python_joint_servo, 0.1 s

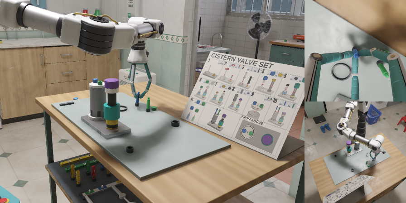R joints 60 64 -56 82 -104 92 -60, 545 -422 859, 0 0 -100, -28 -96 0, 7, tips 0 -11 199, 12 7 199, -4 2 199. Torso joints 350. Base. Camera -410 -1216 1240, 76 57 -31, 61 -80 3
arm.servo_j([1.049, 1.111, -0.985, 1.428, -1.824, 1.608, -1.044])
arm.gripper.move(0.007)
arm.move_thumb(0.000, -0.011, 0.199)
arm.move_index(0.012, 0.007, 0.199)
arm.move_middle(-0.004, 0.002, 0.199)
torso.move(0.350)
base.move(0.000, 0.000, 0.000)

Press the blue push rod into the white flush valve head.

arm.gripper.move(0.000)
arm.move_thumb(0.000, -0.002, 0.196)
arm.move_index(0.001, 0.001, 0.195)
arm.move_middle(0.006, -0.004, 0.194)
